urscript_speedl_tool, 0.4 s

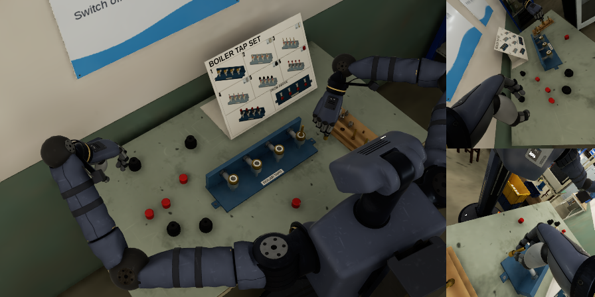R 341 1199 933, 0 100 1, -41 1 -91, 0, tips 15 37 124, 17 55 125, 7 44 64, -10 42 57, -21 41 52. L -287 1045 675, 0 100 0, -62 0 -78, 35, tips 15 -22 124, 24 -72 125, 6 -72 126, -10 -40 66, -21 -39 59. Base. Camera 2139, 0 81 58, 100 0 0

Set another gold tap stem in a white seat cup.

speedl(in_tool([-0.189, 0.162, -0.051, 0.00, 0.00, 0.00]), a=5) # right
rq_move(255) # right
set_thumb([0.000, 0.000, 0.000]) # right
set_index([0.000, 0.000, 0.000]) # right
set_middle([0.000, 0.000, 0.000]) # right
set_ring([0.001, 0.004, -0.001]) # right
set_little([-0.001, 0.003, -0.002]) # right
speedl(in_tool([0.000, 0.000, 0.000, 0.00, 0.00, 0.00]), a=5) # left
rq_move(163) # left
set_thumb([0.000, 0.000, 0.000]) # left
set_index([0.000, 0.000, 0.000]) # left
set_middle([0.000, 0.000, 0.000]) # left
set_ring([0.000, 0.000, 0.000]) # left
set_little([0.000, 0.000, 0.000]) # left
set_base([0.000, 0.000, 0.000])
